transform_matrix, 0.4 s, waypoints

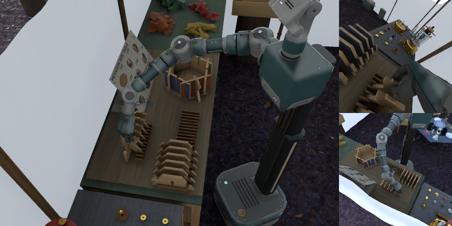R 666 -198 950, 1 1 -100, 50 87 1, 7, tips 15 35 124, 23 57 125, 6 57 125, -10 41 58, -22 41 52. Base. Camera 739 680 2191, -18 -60 -78, -94 34 -4
matrix: -0.868 0.497 0.006 0.666 0.497 0.868 0.012 -0.198 0.001 0.014 -1.000 0.950; gripper: 0.007; thumb: 0.015 0.035 0.124; index: 0.023 0.057 0.125; middle: 0.006 0.057 0.125; ring: -0.010 0.041 0.058; little: -0.022 0.041 0.052
base: 0.000 0.000 0.000

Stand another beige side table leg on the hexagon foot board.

matrix: -0.868 0.497 0.005 0.665 0.497 0.868 0.012 -0.198 0.001 0.013 -1.000 1.023; gripper: 0.000; thumb: 0.017 0.050 0.119; index: 0.022 0.048 0.122; middle: 0.006 0.050 0.121; ring: -0.010 0.043 0.056; little: -0.021 0.041 0.052
